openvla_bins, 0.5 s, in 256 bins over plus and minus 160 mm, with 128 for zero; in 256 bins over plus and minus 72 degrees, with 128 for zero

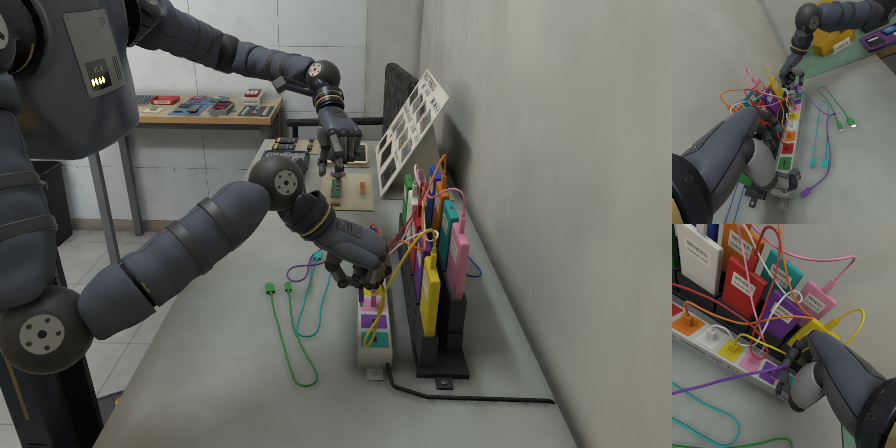R 41 98 781, 7 85 51, 100 -7 -4, 0, tips 17 38 107, 19 52 109, 7 45 63, -10 43 56, -22 42 51. L -12 -101 1022, -7 99 15, -39 -17 90, 44, tips 15 -6 120, 15 -88 121, 6 -43 74, -10 -40 66, -21 -40 59. Base. Camera 1265, 1 -90 -44

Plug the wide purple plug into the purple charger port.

143 140 133 129 128 129 0 129 129 126 128 128 127 128 128 128 128 128 128 128 128 128 124 122 137 132 130 125 117 128 128 128 128 128 128 128 128 128 128 128 128 128 128 128 128 128 128
